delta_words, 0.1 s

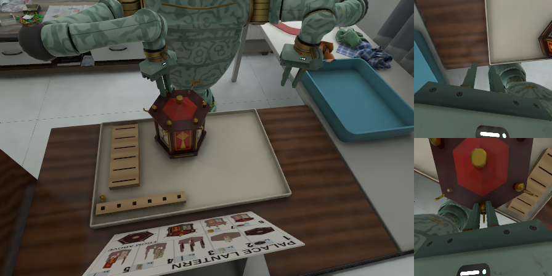R -101 527 577, 14 98 -12, -64 0 -77, 14. L 308 473 591, 0 100 0, -99 1 16, 27. Base. Camera 721, 6 80 59, 100 -7 0

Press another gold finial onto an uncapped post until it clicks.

R left 1 down 3 tipaway 1 close 14 L near 1 tipaway 0 B500500500
